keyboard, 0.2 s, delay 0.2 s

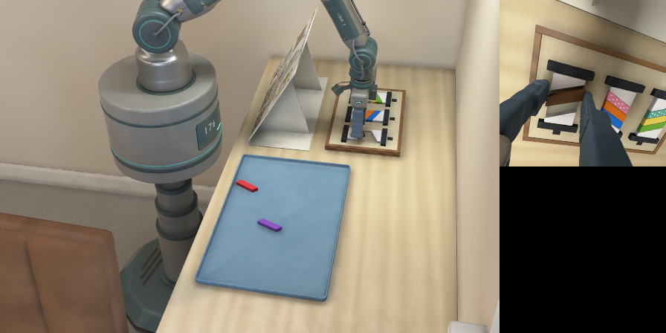R 273 1162 1638, 2 99 10, 24 -10 96, 54. Base. Camera 1992, -3 63 78, 100 5 0

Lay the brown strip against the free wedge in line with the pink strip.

> x2
